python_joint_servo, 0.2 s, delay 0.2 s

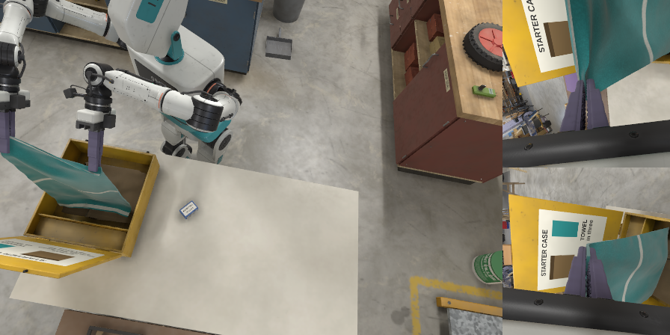R joints 131 36 -107 88 -78 54 -64, 627 -105 484, 67 36 -65, -57 -31 -76, 3. L joints 140 18 -103 100 89 -98 11, 511 121 481, 67 35 -65, -57 -32 -76, 4. Torso joints 396. Base. Camera 586 634 1330, -39 -17 -90, -60 79 11
right.servo_j([2.293, 0.634, -1.867, 1.537, -1.359, 0.947, -1.109])
right.gripper.move(0.003)
left.servo_j([2.442, 0.307, -1.800, 1.738, 1.551, -1.714, 0.195])
left.gripper.move(0.004)
torso.move(0.396)
base.move(0.000, 0.000, 0.000)

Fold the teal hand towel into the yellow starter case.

right.servo_j([2.340, 0.709, -1.900, 1.650, -1.355, 0.956, -1.077])
right.gripper.move(0.000)
left.servo_j([2.460, 0.283, -1.778, 1.788, 1.612, -1.733, 0.264])
left.gripper.move(0.000)
